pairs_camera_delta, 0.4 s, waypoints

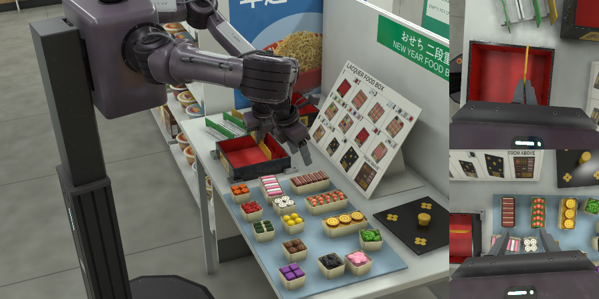R 210 15 1571, 35 74 57, 41 43 -81, 63. L 114 -33 1860, -3 66 75, 95 -22 23, 2. Base. Camera 980, -6 -87 -50

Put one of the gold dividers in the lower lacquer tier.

R: position x=+0 y=+0 z=+0 rotation rx=+0.0 ry=-0.5 rz=+0.1 | L: position x=+0 y=+16 z=+12 rotation rx=-2.0 ry=+0.4 rz=-0.4 grip=-2 | base forward=+0 left=+0 turn_left=+0.0
